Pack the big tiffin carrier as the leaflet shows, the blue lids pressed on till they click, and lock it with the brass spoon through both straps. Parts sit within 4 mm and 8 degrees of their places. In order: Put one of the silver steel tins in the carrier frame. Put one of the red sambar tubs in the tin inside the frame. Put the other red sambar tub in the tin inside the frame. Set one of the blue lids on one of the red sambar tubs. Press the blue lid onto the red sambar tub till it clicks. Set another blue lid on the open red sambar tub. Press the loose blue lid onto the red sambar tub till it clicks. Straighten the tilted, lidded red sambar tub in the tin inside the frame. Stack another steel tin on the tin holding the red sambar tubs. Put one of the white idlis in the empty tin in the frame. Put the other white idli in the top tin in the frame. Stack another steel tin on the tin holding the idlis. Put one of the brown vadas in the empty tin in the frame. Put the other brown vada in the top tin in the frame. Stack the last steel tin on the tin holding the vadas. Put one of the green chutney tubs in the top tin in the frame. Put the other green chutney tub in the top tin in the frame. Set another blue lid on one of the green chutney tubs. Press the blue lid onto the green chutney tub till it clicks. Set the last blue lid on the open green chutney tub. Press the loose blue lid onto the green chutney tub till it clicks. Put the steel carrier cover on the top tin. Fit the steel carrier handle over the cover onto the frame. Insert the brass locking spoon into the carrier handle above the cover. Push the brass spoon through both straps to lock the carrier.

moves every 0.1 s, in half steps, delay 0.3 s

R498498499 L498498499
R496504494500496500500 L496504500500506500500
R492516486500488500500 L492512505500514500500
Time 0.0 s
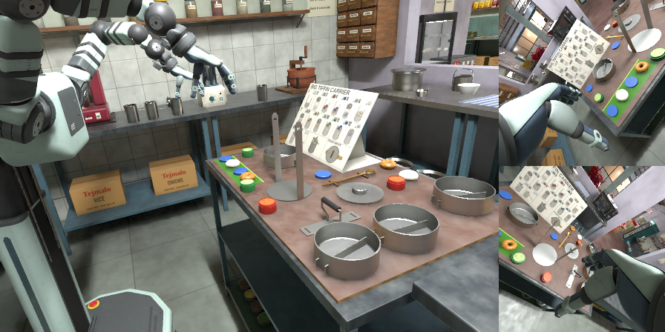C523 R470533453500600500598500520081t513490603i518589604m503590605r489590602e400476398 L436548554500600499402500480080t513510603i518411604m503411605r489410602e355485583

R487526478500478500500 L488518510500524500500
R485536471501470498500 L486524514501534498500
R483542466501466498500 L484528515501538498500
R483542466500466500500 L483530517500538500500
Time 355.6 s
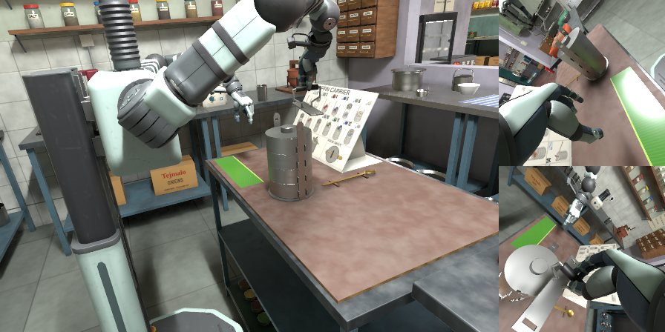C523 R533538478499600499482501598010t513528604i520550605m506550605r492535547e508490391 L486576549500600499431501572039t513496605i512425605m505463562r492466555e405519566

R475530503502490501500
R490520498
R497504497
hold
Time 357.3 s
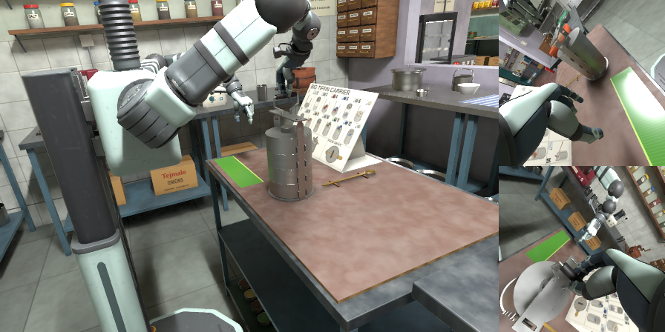C523 R521544482500600498464502593010t513528604i520550605m506550605r492535547e508490394 L486576549500600499431501572039t513496605i512425605m505463562r492466555e405519566

R497524497
R499524497
R499514497
hold
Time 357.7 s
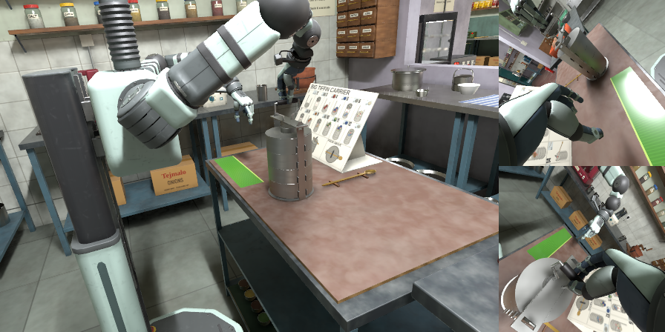C523 R521548482501600498464502593010t514528604i520550605m506550605r492536547e510493394 L486576549500600499431501572039t513496605i512425605m505463562r492466555e405519566

hold
Rt501513496i498493498m499493497
Rt501500500i500499500m500499500
Rt500499500i500501500m500501500
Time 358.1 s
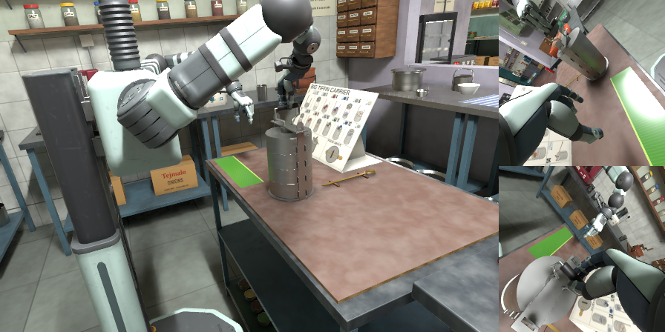C523 R521552482501600498464502593010t514528604i520550605m506550605r492536547e511494394 L486576549500600499431501572039t513496605i512425605m505463562r492466555e405519566

hold
Rt500500499i500501500m500501500
Ri500501500m500501500 L499498497
R499500497t500497500i500503500m500503500
Rt500497500m500503499
R499488497
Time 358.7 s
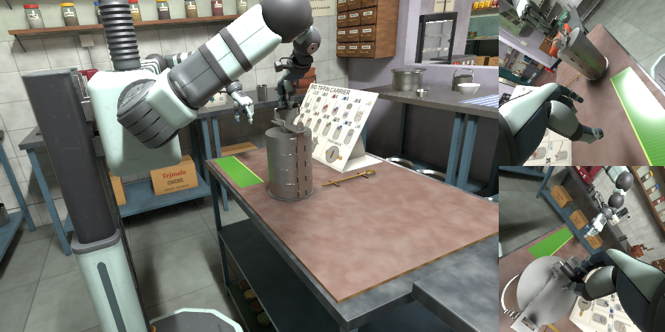C523 R521552482501600498464502593014t514525604i520552605m506552605r492536547e511494394 L486576549500600499431501572039t513496605i512425605m505463562r492466555e405519566

R497468497t499500500r500499504
R499456491500502500500m499501501r500498505
R503454480499504502500r500498506
R512468457500508504500r500499504
R523488432500514504500t500500501r500499503
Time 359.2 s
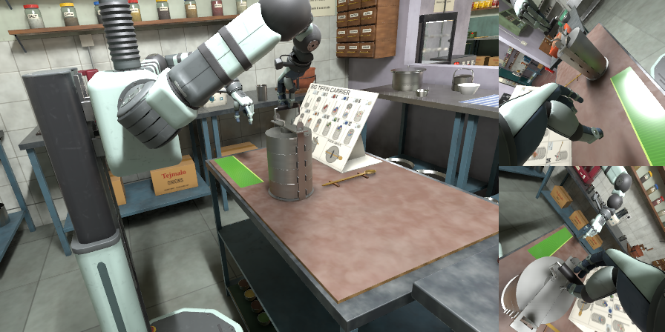C523 R521549482501600498464502593020t514523604i520555605m507555605r492536548e510493394 L486576549500600499431501572039t513496605i512425605m505463562r492466555e405519566

R531508413500516504500r500500502
R532518403500518506500e500526421
R531522401500518506500r500500501
R534522399500520506500
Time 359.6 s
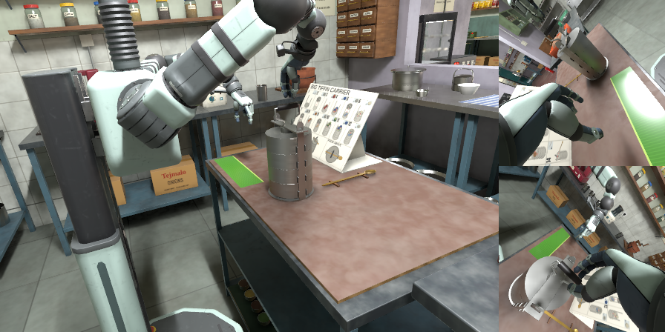C523 R523543476499600498468502595020t513523604i520555605m506556606r492534554e508491387 L486576549500600498431501572039t513496605i512425605m505463562r492466555e405519566

R534518399500520506500
R532514397502518507500
R532516397502518507500
R534518399502520507500
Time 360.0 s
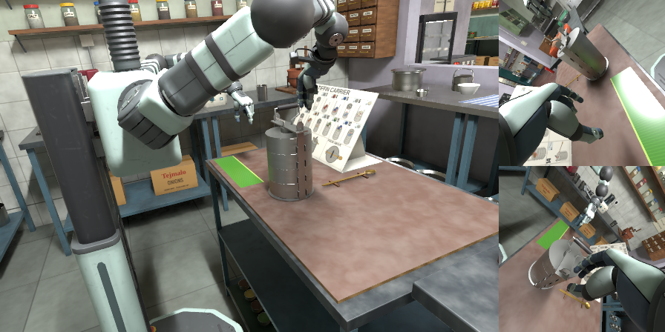C523 R531547455494600499482500598020t513523605i520555605m506556606r492534555e506496369 L486576549500600499431501572039t513496605i512425605m505463562r492466555e405519566

R534520399500520506500e482528452
R533520401500518504500
R533520401502518505500
R534520399502518505500
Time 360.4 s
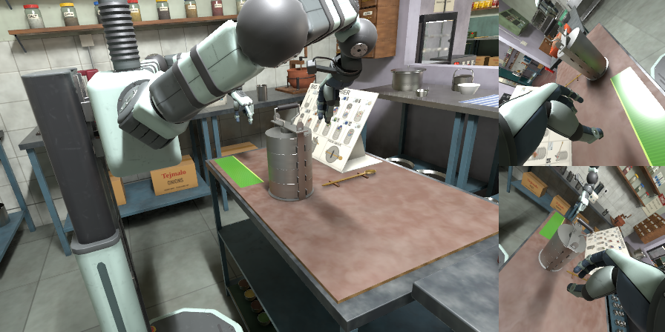C523 R538551433489599501497498600020t513523605i520555605m506556606r492534555e501501354 L486576549500600499431501572039t513496605i512425605m505463562r492466555e405519566

R533520401502518505500
R533518401502520505500
R529516412500518504500
R522512431500512504500
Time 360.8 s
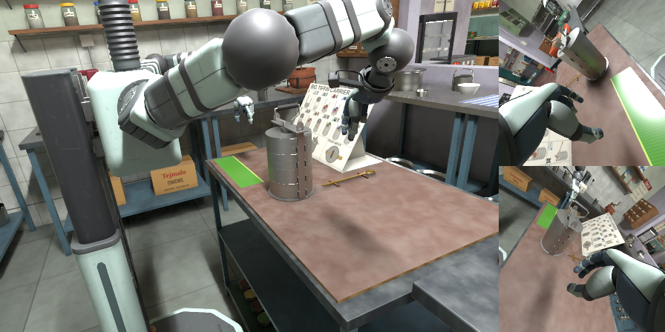C523 R547556408484599505513497599020t513523605i520555605m506556606r492534555e497507345 L486576549500600499431501572039t513496605i512425605m505463562r492466555e405519566

R512508456501508503500
R503502482
hold
hold
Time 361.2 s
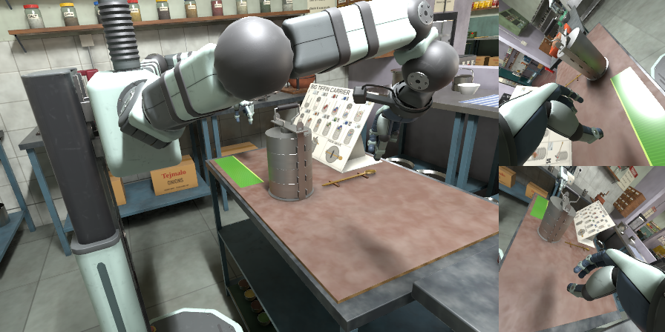C523 R553559391482598509525496597020t513523605i520555605m506556606r492534555e495508343 L486576548500600499431501572039t513496605i512425605m505463562r492466555e405519566

hold
hold
hold
R499500504
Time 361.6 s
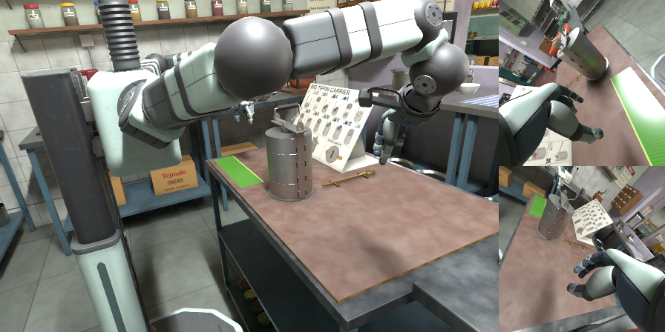C523 R554560387481598510527495596020t513523605i520555605m506556606r492534555e495509343 L486576549500600499431501572039t513496605i512425605m505463562r492466555e405519566

hold
hold
hold
R496498499 B500500502
B499499508
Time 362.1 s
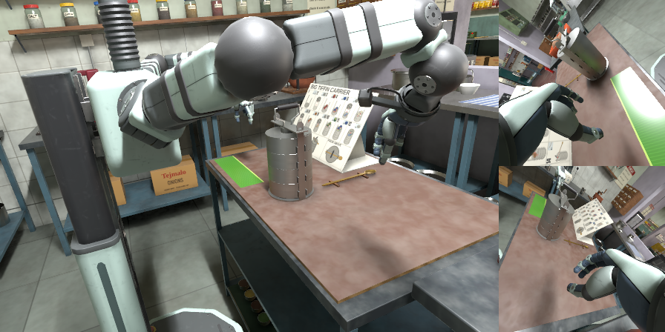C523 R554560388481598510527496596020t513523605i520555605m506556606r492534555e495509343 L486576549500600499431501572039t513496605i512425605m505463562r492466555e405519566

B498497517
B498495527
B497493536
B496492544
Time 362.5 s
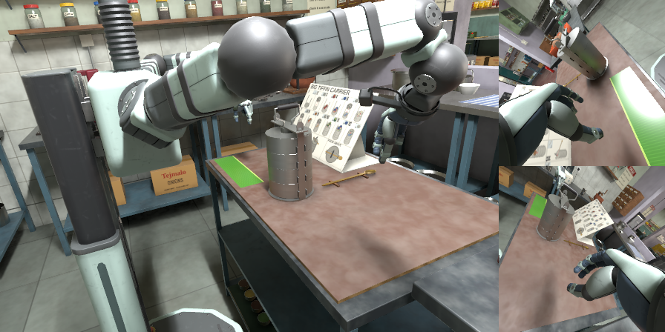C523 R555560390481598509526496597020t513523605i520555605m506556606r492534555e496509343 L485576549500600499430501571039t513496605i512425605m505463562r492466555e404519566

B495491551
B495490558
B494489565
B494488569
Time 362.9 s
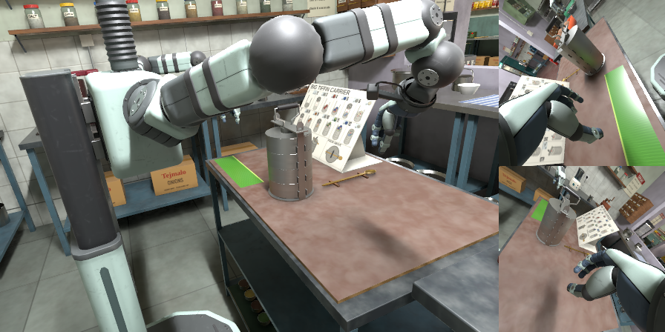C523 R559560404480598507514496599020t513523605i520555605m506556606r492534555e505509350 L471576554500600499422501563039t513496605i512425605m505463562r492466555e390519561

B494487573
B494486578
B493486580
B493486581
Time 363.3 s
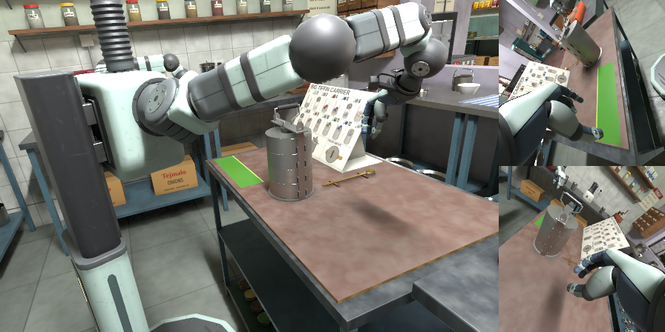C523 R562560425479598504497496600020t513523605i520555605m506556606r492534555e520509364 L449576558501600499412501548039t513496605i512425605m505463562r492466555e367519550

B493486580
B493486579
B493486578
B494486574
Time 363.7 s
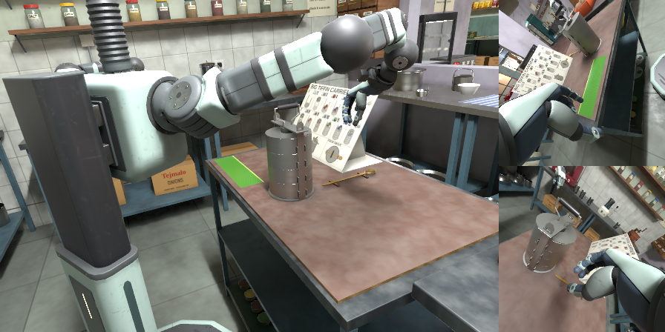C523 R560560458479598498470496595020t513523605i520555605m506556606r492534555e534509386 L415576556501600499403501523039t513496605i512425605m505463562r492466555e341519529

B494487570
B495489565
B495490558
B495491552
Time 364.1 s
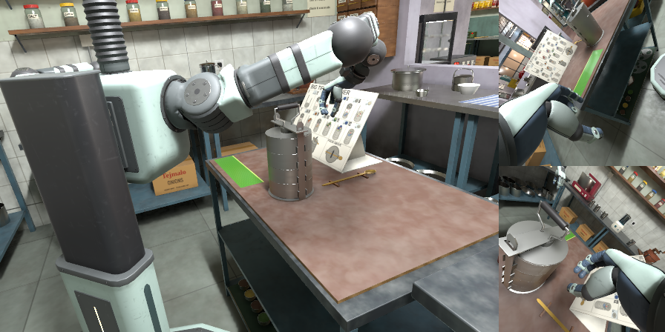C523 R551560486480598493449496586020t513523605i520555605m506556606r492534555e543508409 L388576547501600499400501499039t513496605i512425605m505463562r492466555e321519503

B496492545
B497494536
B498495527
B498497518
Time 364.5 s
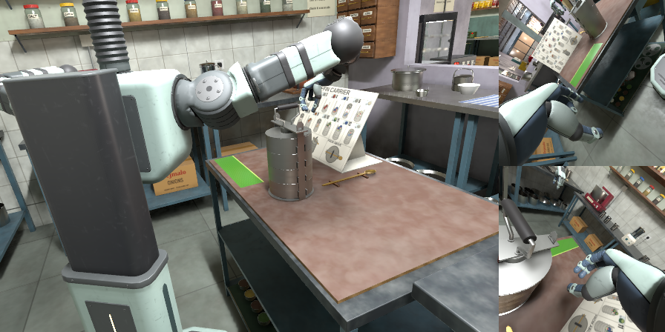C523 R540560504482598489434496575020t513523605i520555605m506556606r492534555e545508429 L369576536501600499402501482039t513496605i512425605m505463562r492466555e310519480

B499498509
hold
hold
hold
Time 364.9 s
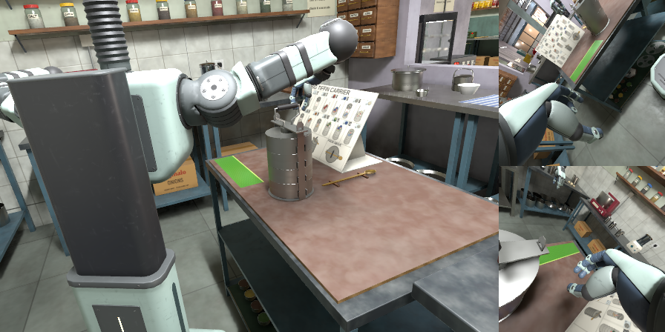C523 R535560512482598488429496570020t513523605i520555605m506556606r492534555e545508438 L361576531501600499403501475039t513496605i512425605m505463562r492466555e307519469

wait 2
Rt499498500i499503501m500499499
Rt499491501i498512502m499491493
Rt499479501i496523501m499484479
Rt500472499i496528498m499483467
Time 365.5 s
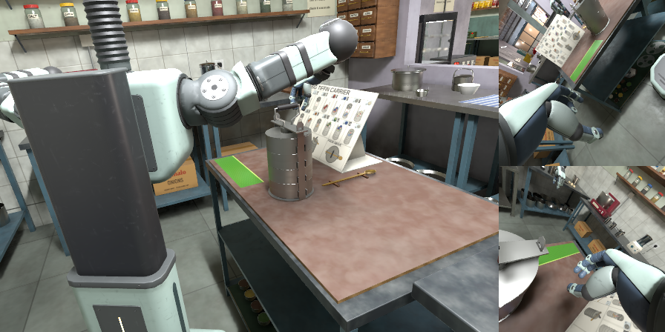C523 R535560512482598488429496570020t513523605i520555605m506556606r492534555e545509438 L361576531501600499403501475039t513496605i512425605m505463562r492466555e307519468

Rt501475497i495522496m501490469
Rt501484497i496513497m501496480
hold
Rm500500495
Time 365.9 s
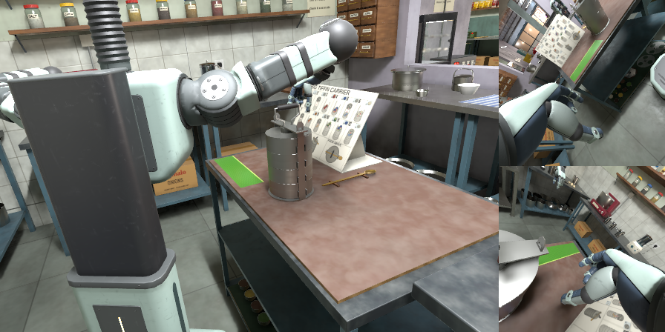C523 R535560512482598488429496570046t512501606i516581606m505538579r492534555e545509438 L361576531501600499403501475039t513496605i512425605m505463562r492466555e307519468

Rt500501500i499499500
R509510493500504500500t500508500i499496501
R526526486500508500500t500511496i500493501m500500499
R546544479500512500500t500513491i500491498
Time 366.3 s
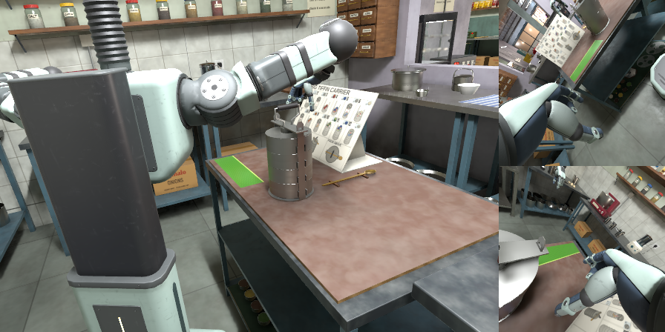C523 R535560512482598488429496570061t513490603i513590604m505536564r492534555e545509438 L361576531501600499403501475039t513496605i512425605m505463562r492466555e307519468

R564560473500518500500t500512488i500490493
R571568469500520500500t500511490i500490489
R572570467500520500500t500511494i500491489
R572570467500520500500t501511498i501491493
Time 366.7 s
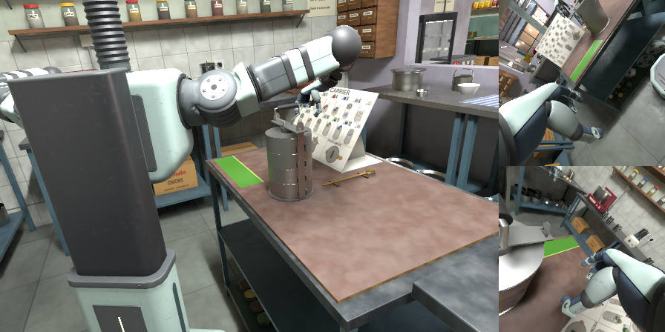C523 R542568509481598489434496575042t513503598i513580604m505536563r492534555e547512436 L361576531501600499403501475039t513496605i512425605m505463562r492466555e307519468

R571572469500522500500t501510499i501490497
R569572470501520498500t501504500i501490499
R570572468501520498500t500499500i500495500
R567574470500520500500t500498500i501495500
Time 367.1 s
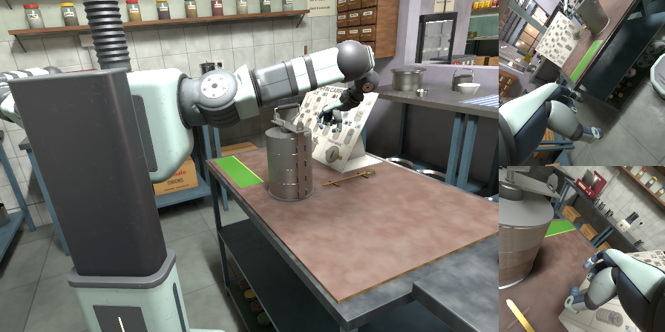C523 R558583502479597492447495585023t513516591i513567592m505536563r492534555e549520432 L361576531501600500403501475039t513496605i512425605m505463562r492466555e307519468

R561578474500518500500i501496500
R543574482501512498500t500502500
R521562489501506498500t500504500i500498500
R507540494t500501500i500498500
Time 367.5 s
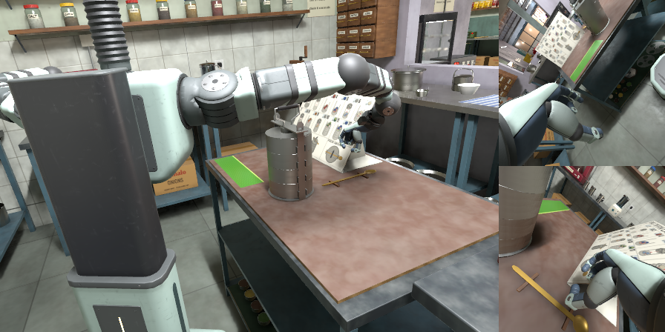C523 R572598497478597495459496591017t514518591i514560592m505536563r492534555e550526431 L361576531501600500403501475039t513496605i512425605m505463562r492466555e307519468

R499514497502502501500t501506498i501493497m500500498r500500498
Rt500502500i499500500m500500499r499500500
Rt500504499i500497499r500500499
Rt500499501i499504502m500500501r500500501
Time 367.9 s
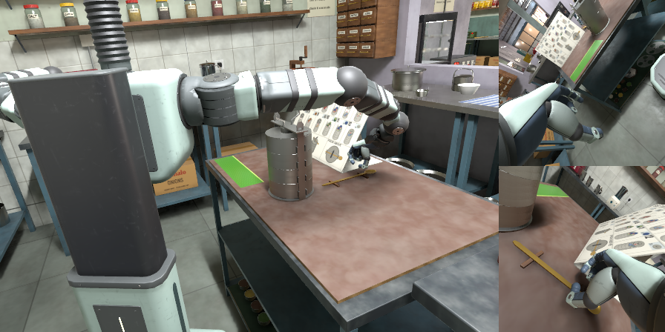C523 R578612494478598496464496593013t514520591i515556591m505536563r492534555e550533434 L361576531501600499403501475039t513496605i512425605m505463562r492466555e307519468

hold
R498504499
R497522501501500498500i500501500
R496538500
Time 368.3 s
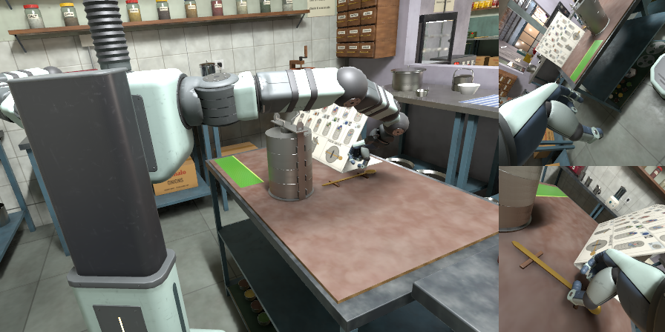C523 R578612494478597497465495593009t514524590i515554591m505536562r492534555e550534433 L361576531501600500403501475039t513496605i512425605m505463562r492466555e307519468

R496542499
R498536499
R498518499501498498500
hold
